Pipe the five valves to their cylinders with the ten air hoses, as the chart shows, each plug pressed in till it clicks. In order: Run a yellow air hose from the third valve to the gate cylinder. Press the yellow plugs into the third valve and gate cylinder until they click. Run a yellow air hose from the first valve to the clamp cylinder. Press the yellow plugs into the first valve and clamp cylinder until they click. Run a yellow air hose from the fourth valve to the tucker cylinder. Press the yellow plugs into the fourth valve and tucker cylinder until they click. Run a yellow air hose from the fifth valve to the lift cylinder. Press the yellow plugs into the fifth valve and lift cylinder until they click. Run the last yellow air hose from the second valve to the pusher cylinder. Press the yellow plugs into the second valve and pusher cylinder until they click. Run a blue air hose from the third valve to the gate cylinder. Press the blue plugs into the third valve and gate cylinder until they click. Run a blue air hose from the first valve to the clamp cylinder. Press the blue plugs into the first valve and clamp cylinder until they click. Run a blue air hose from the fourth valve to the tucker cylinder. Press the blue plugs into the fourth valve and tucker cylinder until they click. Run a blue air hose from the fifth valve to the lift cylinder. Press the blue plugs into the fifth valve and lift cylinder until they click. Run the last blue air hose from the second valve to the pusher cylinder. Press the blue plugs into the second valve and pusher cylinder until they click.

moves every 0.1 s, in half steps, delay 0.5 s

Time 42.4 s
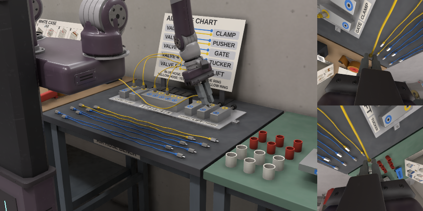C520 R540621592531594487585479548014e506500582 L439620674474594522468513406014e437502643

R512484507529514510500 L555482475499482467500
R511486509531516511500 L556486473499482467500
R510486511531516511500 L556488473499480467500
R509486512530514509500e515500486 L554488472500480465500e495504474
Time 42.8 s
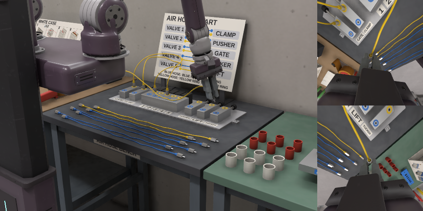C520 R543616593523597504592477533014e510494574 L449615670492598516488515402014e434495641

R509488512530514509500 L554488472500480465500
R509486512529516510500 L554486472500482465500
R510486515529516510500 L558488474502482466500
R510490522530514509500 L562490479502482466500
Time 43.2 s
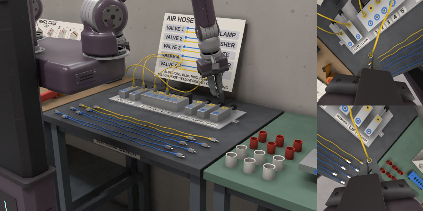C520 R546612595516596523596480517014e516491568 L461612665513598517506516401014e434491638

R514494546530514509500 L575494487501482468500
R518500571527514509500 L587502494501484468500
R520510591527514509500 L591512508501482468500
R521520601525512508500 L586522519501480471500
